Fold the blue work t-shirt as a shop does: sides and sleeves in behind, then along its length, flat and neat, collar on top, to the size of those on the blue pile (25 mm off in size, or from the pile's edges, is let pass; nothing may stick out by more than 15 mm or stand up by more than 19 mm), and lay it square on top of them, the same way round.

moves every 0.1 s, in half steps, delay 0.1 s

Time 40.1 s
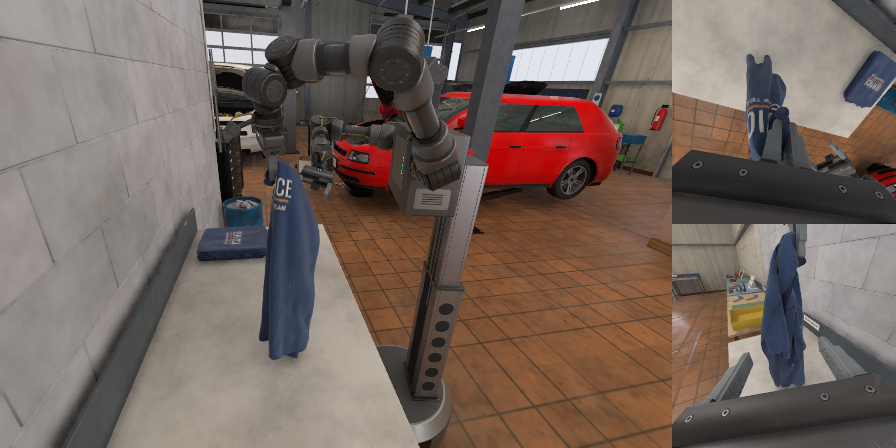C523 R480579502481522404403484516091e483546629 L461554450501597525464477591008e529483430

R489502505490518485500 L503498496498516505500
R489504505490516485500e497516499 L503498496498514505500
R490504503494514487500e498514496 L501498497500514504500
R492502502496510491500e499510498 L501498497501510502500
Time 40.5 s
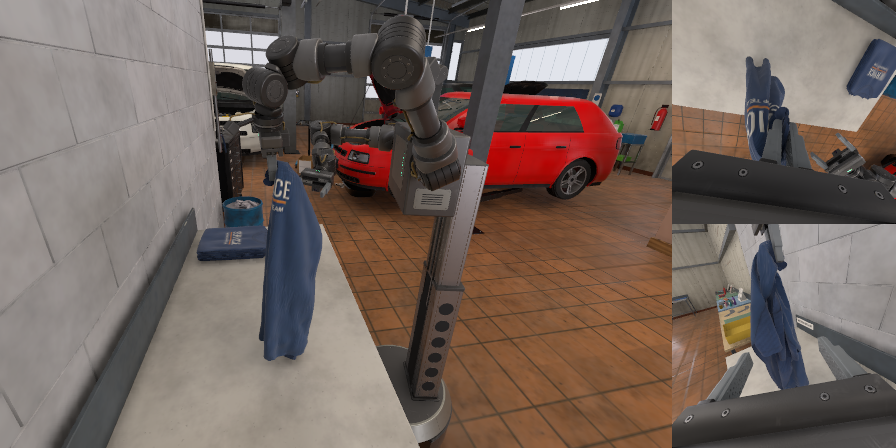C523 R478580503472518406404496528091e483550629 L462554450500597524475477594008e530482430

R496502500497506495500 L499498498501506502500
hold
R501500502
L503500501500502500500
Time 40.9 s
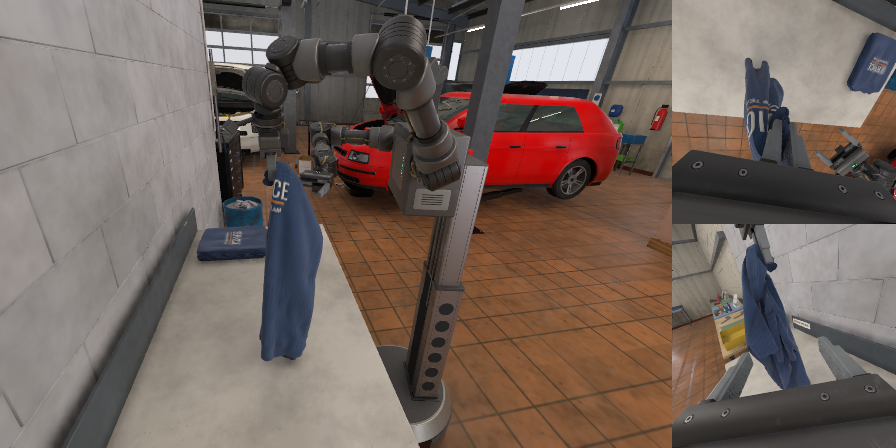C523 R477580503469518407405500531091e483551629 L461554449499597525479476595008e530482430

hold
hold
L500498500
hold
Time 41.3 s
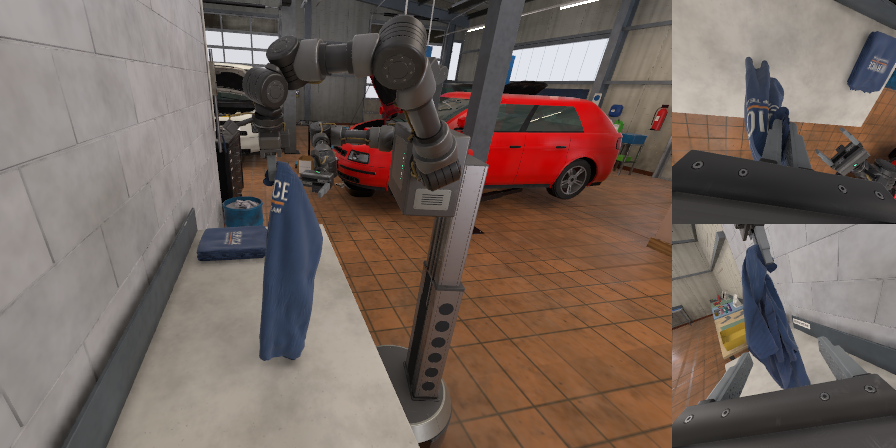C523 R477580503469518407405500531091e483551629 L461554449500597525480476595008e530482430

hold
hold
hold
hold
hold
